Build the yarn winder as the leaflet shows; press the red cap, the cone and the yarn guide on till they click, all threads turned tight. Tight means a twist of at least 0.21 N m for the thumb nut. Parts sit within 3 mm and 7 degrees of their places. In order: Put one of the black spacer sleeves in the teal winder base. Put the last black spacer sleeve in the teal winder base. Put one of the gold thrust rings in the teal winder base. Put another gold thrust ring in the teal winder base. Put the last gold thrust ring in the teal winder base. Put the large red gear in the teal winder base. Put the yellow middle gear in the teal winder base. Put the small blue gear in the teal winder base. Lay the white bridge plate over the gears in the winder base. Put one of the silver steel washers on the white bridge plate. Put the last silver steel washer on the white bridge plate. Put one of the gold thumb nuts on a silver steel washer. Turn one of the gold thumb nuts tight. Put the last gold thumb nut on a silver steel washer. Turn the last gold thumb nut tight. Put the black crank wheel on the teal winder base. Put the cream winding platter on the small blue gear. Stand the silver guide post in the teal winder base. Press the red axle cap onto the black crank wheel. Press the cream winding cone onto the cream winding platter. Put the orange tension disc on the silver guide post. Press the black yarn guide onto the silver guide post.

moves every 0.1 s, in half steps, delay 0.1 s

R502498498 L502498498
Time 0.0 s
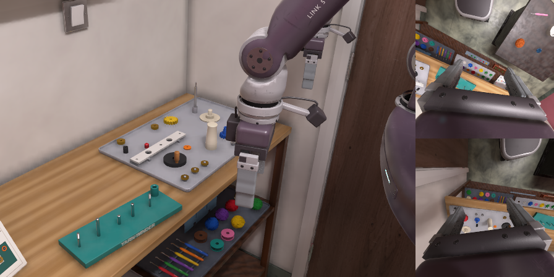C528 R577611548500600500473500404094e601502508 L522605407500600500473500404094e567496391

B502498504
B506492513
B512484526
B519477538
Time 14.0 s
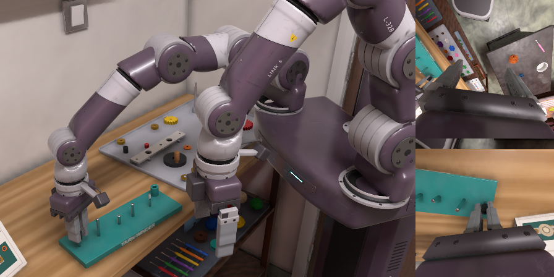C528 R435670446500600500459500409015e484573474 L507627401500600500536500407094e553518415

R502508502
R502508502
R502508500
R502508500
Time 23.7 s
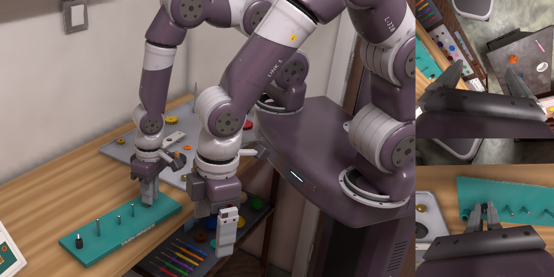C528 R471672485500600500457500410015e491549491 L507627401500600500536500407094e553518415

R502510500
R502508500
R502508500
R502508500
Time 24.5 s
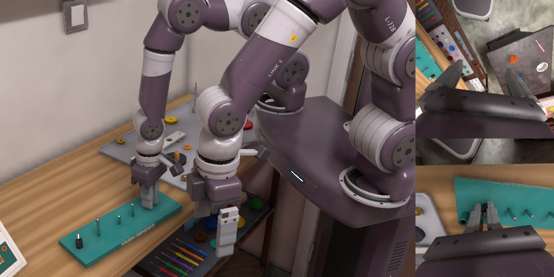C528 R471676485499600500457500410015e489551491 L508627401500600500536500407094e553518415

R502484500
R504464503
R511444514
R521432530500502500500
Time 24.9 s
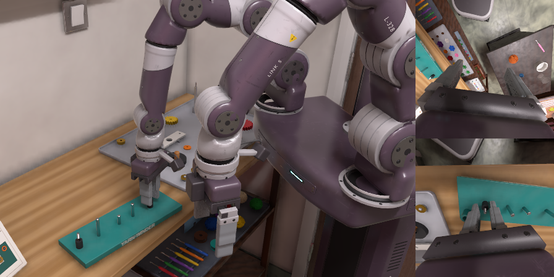C528 R471671485499600500457500410025e491548492 L507627401500600500536500407094e553518415

R537452560500504498500
R553480586500508498509
R561502597500510500500
R562512600500508500500
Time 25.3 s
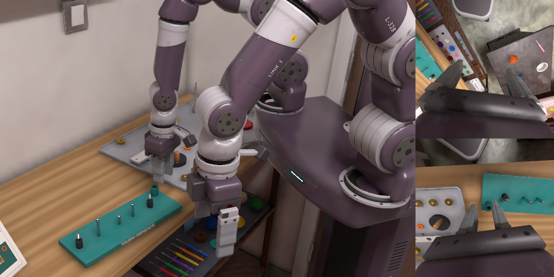C528 R480663500499600500454499411034e497538501 L508627401500600500536500407094e553518415

R563518598500508498500
R563520598500508498500
R561522597500508500500e502520596 Le500502500
R561522595502508500500
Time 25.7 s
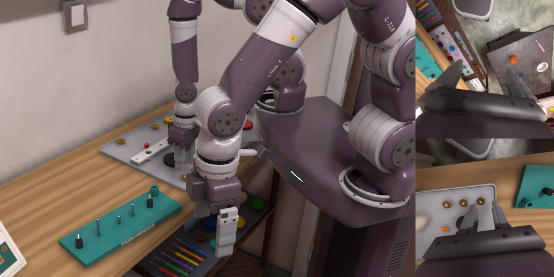C528 R491666518500600499449499414034e496540518 L507627401500600500536500407094e553518415

R558522589502508500500
R550522577502508500500
R538518556504506499500
R524512535
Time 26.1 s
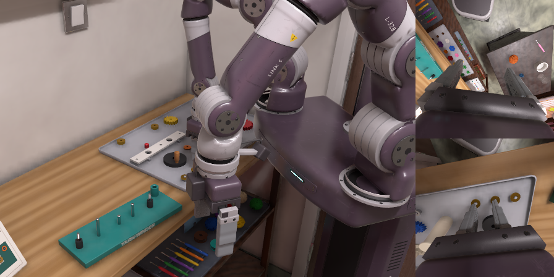C528 R504672539499600498444498417034e500545540 L507627401500600500536500407094e553518415

R511506516
hold
hold
hold
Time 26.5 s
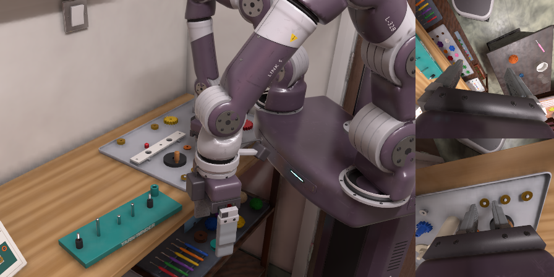C528 R506673542500600500443500418034e502547545 L507627401500600500536500407094e553518415

R504514499
R504528499
R502526498
R502516498
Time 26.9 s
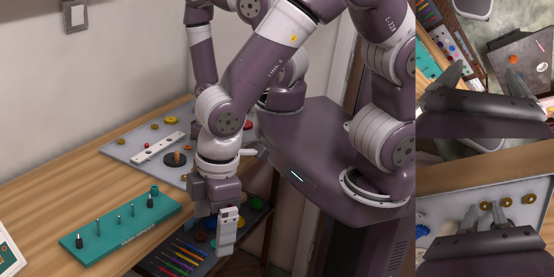C528 R506677542500600500443500418034e500550546 L507627401500600500536500407094e553518415

hold
hold
R502498498500500500466
hold
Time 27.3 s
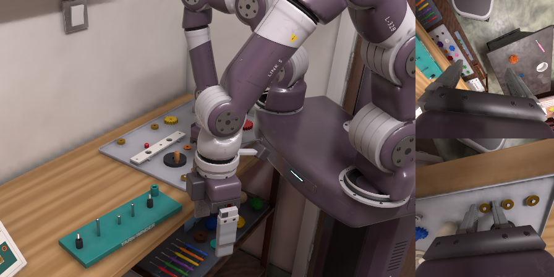C528 R507679542500600500443500418034e499553546 L507627401500600500536500407094e553518415

hold
hold
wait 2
R500482498
R494464489
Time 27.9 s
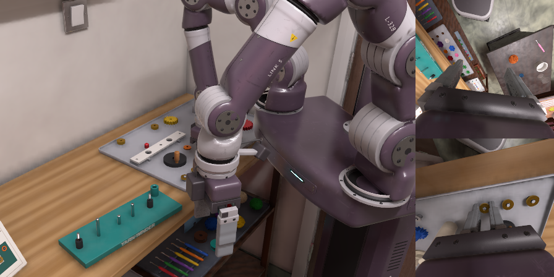C528 R507679542500600500443500418023e499553546 L507627401500600500536500407094e553518415

R473462460
R451468429
R436472410
R432474401498502502500
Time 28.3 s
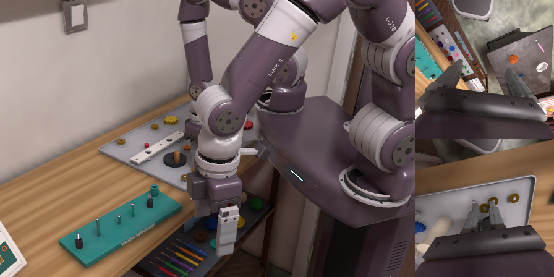C528 R502673536500600501443501418023e497545534 L508627401500600500536500407094e553518415

R430474401e482478403 Le500502500
R429476403e482482413 Le500504500
R431478403e495490422
R427478402500502500500e508496459 Le496496499
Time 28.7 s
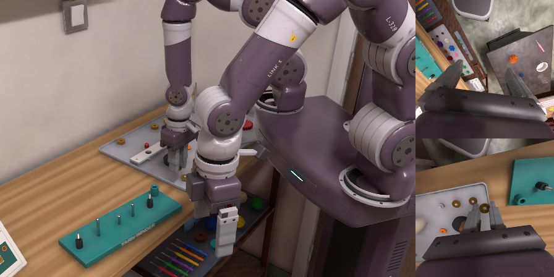C528 R485666512500600500442500418023e493540512 L507627401500600500536500407094e553518415

R426476400
R428476396
R426478396
R426480398
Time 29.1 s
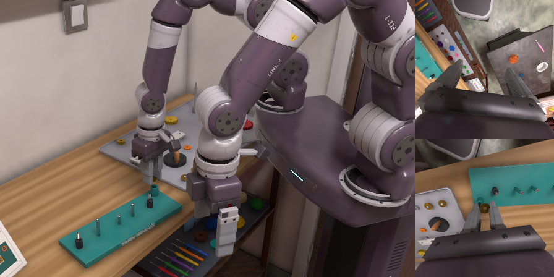C528 R470662491500600501442501419023e494540497 L507627401500600500536500407094e553518415

R428482400498502502500
R430488401
R431498403
R438510413
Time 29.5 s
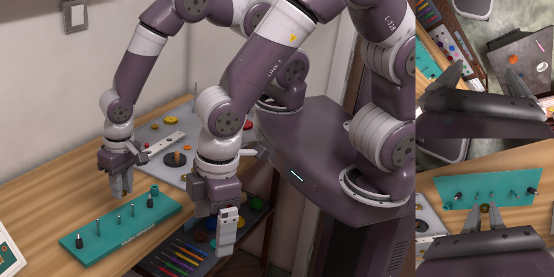C528 R456658472500600501441501419023e492546486 L507627401500600500536500407094e553518415

R457522441
R477526471
R492518490
hold
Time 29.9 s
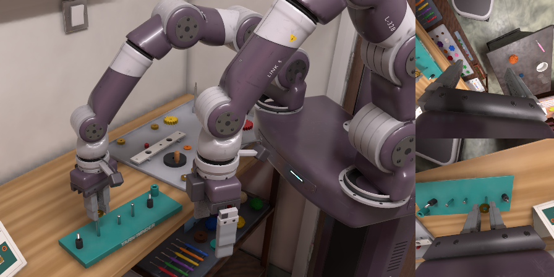C528 R444662455500600501441501419023e488556479 L507627401500600500536500407094e553518415

hold
hold
hold
hold
R502498502
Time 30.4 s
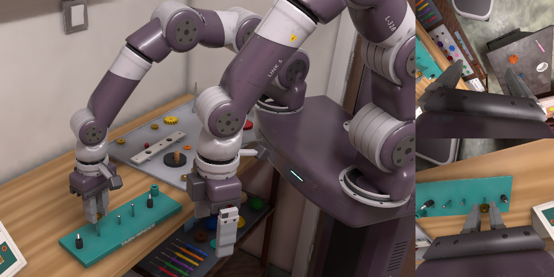C528 R444663455500600500441500419023e488557478 L508627401500600500536500407094e553518415

R501498504
hold
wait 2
R502500500
hold
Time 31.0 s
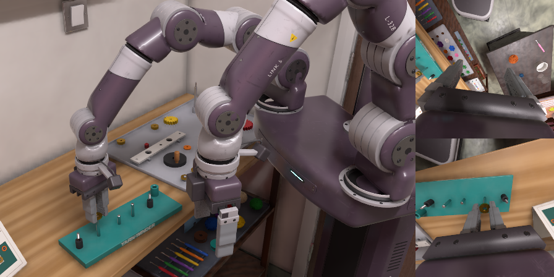C528 R444663456500600500441500419023e487557479 L507627401500600500536500407094e553518415

R502502500
R502506500
R502510500
R502510500
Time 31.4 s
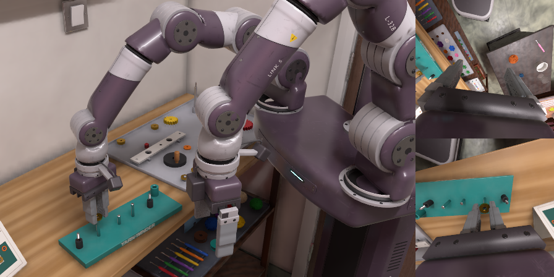C528 R444664455500600500441500419023e487558478 L507627401500600500536500407094e553518415

R502508500
R502508500
R502508500
R502510502
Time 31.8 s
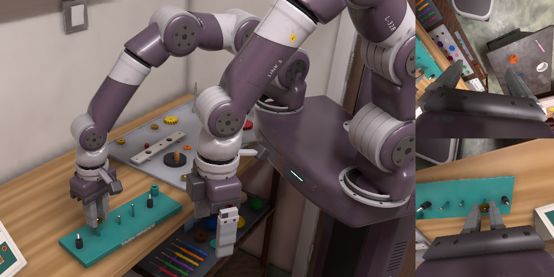C528 R444667455500600500441500419023e487560478 L507627401500600500536500407094e553518415

R502510502
R502508500
R502508500
R502508500
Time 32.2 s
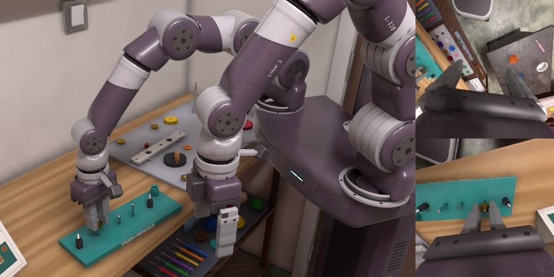C528 R444669455500600500441500419023e486561478 L507627401500600500536500407094e553518415

R500508500
R500510502
R502510502
R502508500
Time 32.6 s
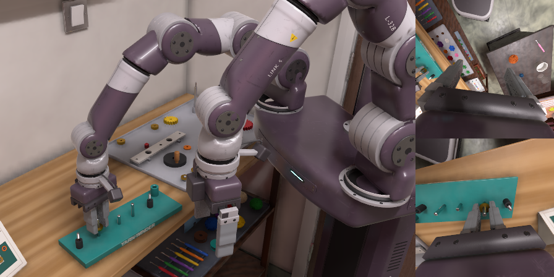C528 R444671455500600500441500419023e486563478 L507627401500600500536500407094e553518415

R502508500
R502508500
R502508500
R502510500
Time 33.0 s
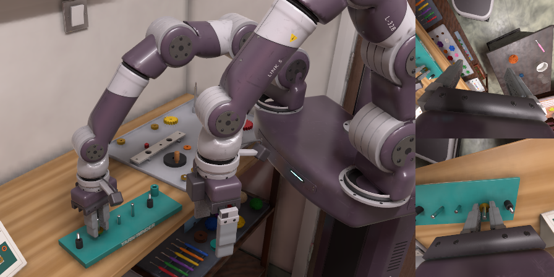C528 R444674455500600500441500419023e485565477 L507627401500600500536500407094e553518415

R502510500
R502508500
R502508500
R502510500
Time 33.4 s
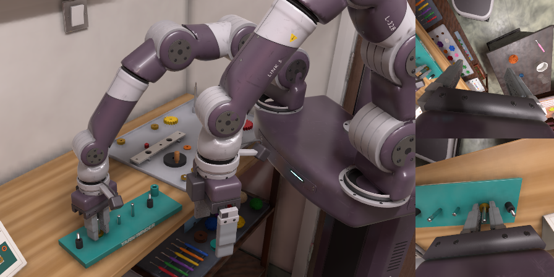C528 R444676455500600500441500419023e485567477 L507627401500600500536500407094e553518415

R502506500
hold
R502504502
hold
hold
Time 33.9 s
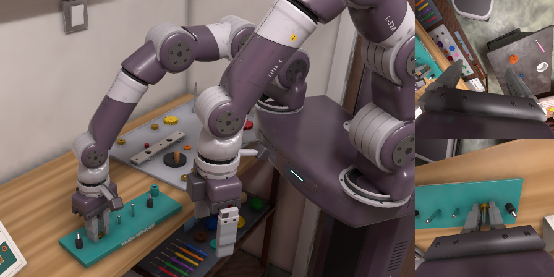C528 R444677455500600500441500419023e484568477 L508627401500600500536500407094e553518415

R502502500500502500510
R502496500
R502482500
R504466503
R507434507
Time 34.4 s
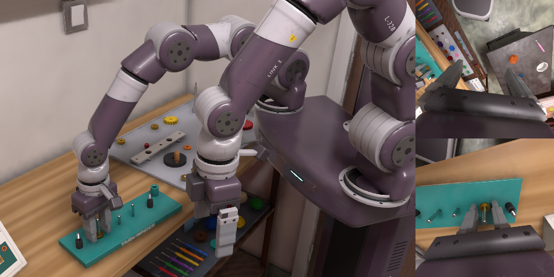C528 R444676455500600500440500420033e485567477 L507627401500600500536500407094e553518415

R515412519500502500500
R537428550500512500500
R560460581500522500506
R571484597500528498500
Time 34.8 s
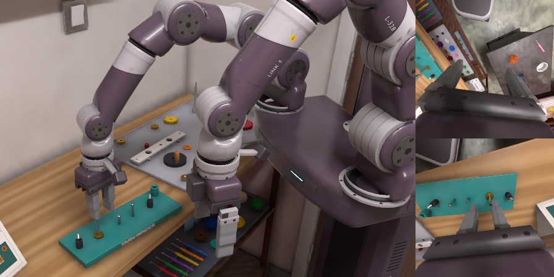C528 R446662458499600500439499421033e489552482 L507627401500600500536500407094e553518415

R574498600500530498500
R574508600500530498500
R572512600502528498500
R572514600502528498500
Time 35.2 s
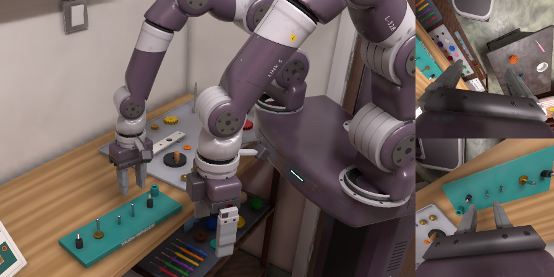C528 R463660481499600499422499437039e494541493 L507627401500600500536500407094e553518415

R574514600502530498500
R574514600502530498500
R575516598500528498500
R575518598500528500500
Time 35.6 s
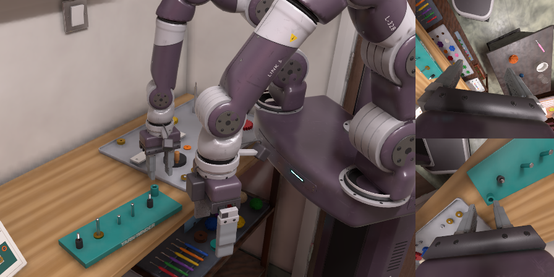C528 R478664503499600500410499455039e496539505 L507627401500600500536500407094e553518415

R573520598502530500500
R568524589500528500500
R560526579500524500500
R544528555502514498500
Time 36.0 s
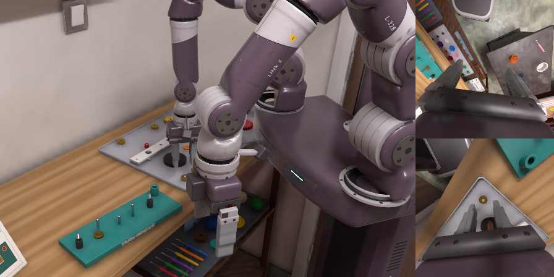C528 R491667521499600500404499473039e497541523 L507627401500600500536500407094e553518415

R526524532502506498500
R512514512
hold
hold
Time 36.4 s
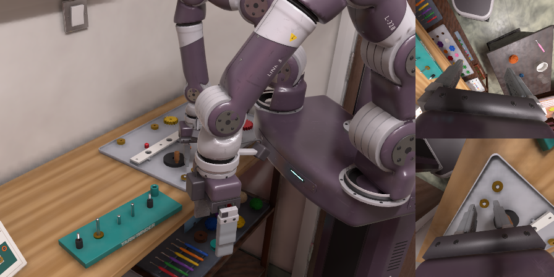C528 R499673532500600499402500482039e496546533 L507627401500600500536500407094e553518415

hold
hold
hold
R502514500
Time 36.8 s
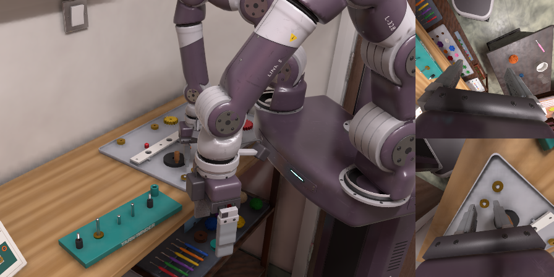C528 R499673532500600500402500482039e496547533 L507627401500600500536500407094e553518415

R502528500
R502526500
R504514499
R502506498
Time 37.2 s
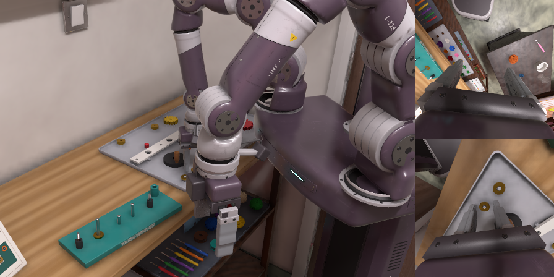C528 R499678532500600500402500482039e494551534 L507627401500600500536500407094e553518415

hold
hold
R502498500500500500461
hold
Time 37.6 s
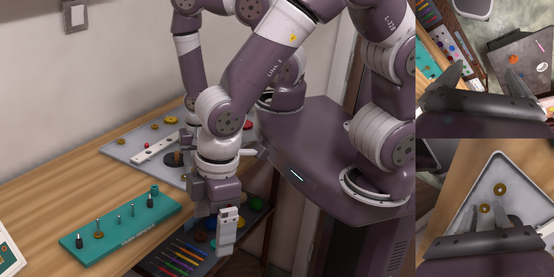C528 R499679532500600500402500482039e493552534 L507627401500600500536500407094e553518415

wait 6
R502498498
hold
hold
hold
R502480498
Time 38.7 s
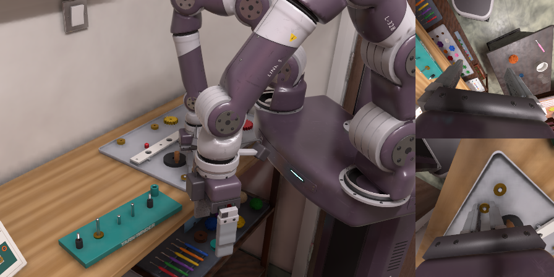C528 R499679532500600500402500482023e493552534 L507627401500600500536500407094e553518415

R499464494
R483456470500502500500
R466454445500502500500
R449458425500502500500
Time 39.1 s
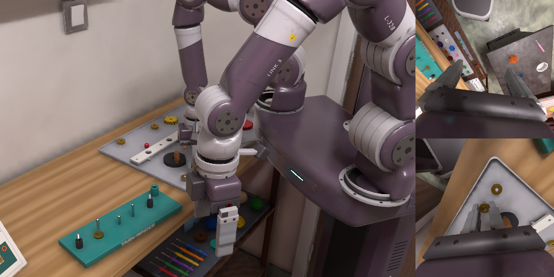C528 R498673529500600500402500482023e495546529 L507627401500600500536500407094e553518415

R439468413e483470417 Le500502500
R436474408498504500500e489482420
R434478408e506488426
R432478407500504502500e517496432 Le498498500
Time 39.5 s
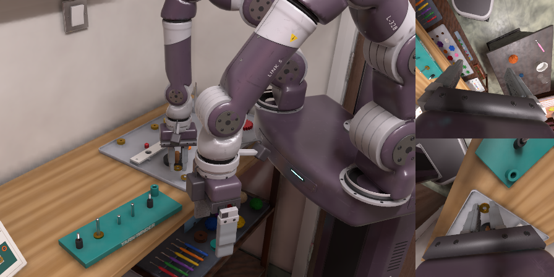C528 R487666513500600500401500484023e493539511 L507627401500600500536500407094e553518415

R433478404
R435482402498504502500
R433488404
R433496404498502500500
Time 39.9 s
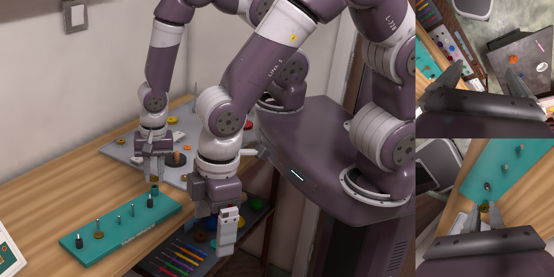C528 R471661491500600501401500487023e495539497 L508627401500600500536500407094e553518415

R437506406498504502500
R446522420
R459536439498502502500
R476536465
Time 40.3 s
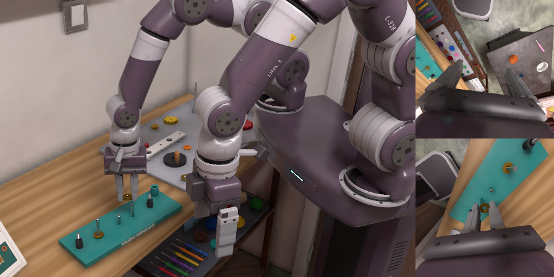C528 R458663471500600501401500489023e492547486 L507627401500600500536500407094e553518415

R491528486
R498514498
hold
hold
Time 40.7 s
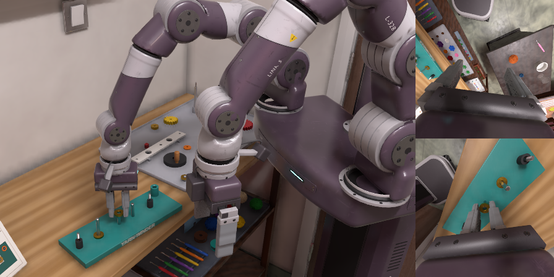C528 R454669466500600500401500490023e489554483 L507627401500600500536500407094e553518415

hold
hold
R500502500
R500504502
R502506502
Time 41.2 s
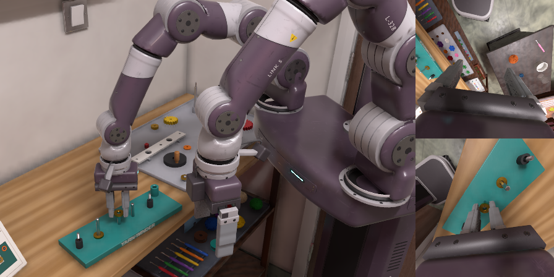C528 R454669466500600500401500490023e489554483 L507627401500600500536500407094e553518415

R502508500
R502510500
R502508500
R502510500
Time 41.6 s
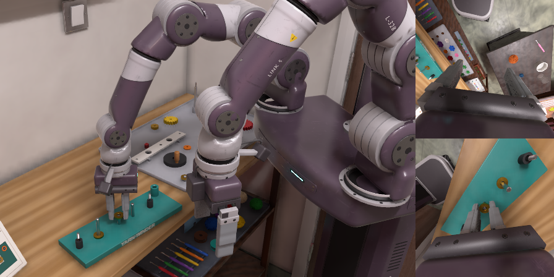C528 R454671467500600500401500490023e488555483 L507627401500600500536500407094e553518415

R502508500
R502508500
R502508500
R502508500
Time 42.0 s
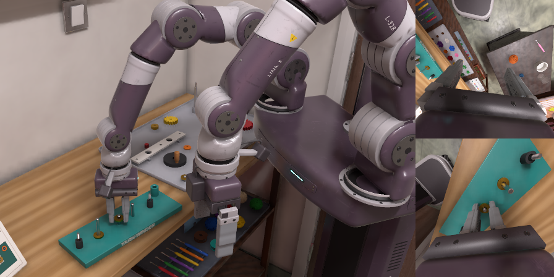C528 R454674467500600500401500490023e487557482 L507627401500600500536500407094e553518415

R502508500
R502508500
R502508500
R502508500
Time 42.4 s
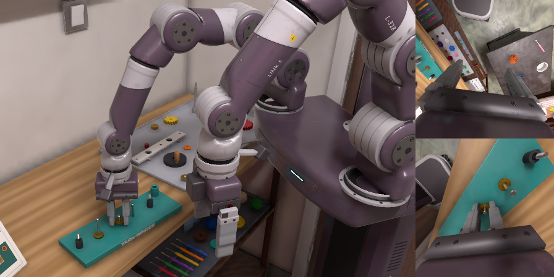C528 R454676467500600500401500490023e487559482 L507627401500600500536500407094e553518415

R502508500
R502506500
R502504500
hold
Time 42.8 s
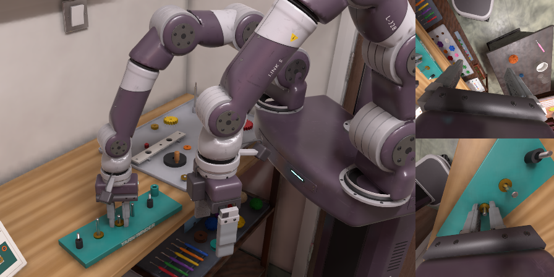C528 R454677467500600500401500490023e486560482 L508627401500600500536500407094e553518415

hold
R502502500500500500510
R502496500
R502484500
R502466502
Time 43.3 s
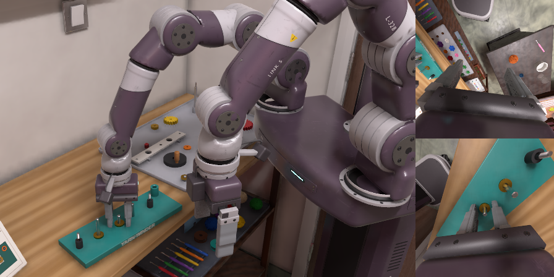C528 R454677467500600500401500490033e486560482 L507627401500600500536500407094e553518415

R508438512
R519418526
R541430553500498500500
R558456580500496498506
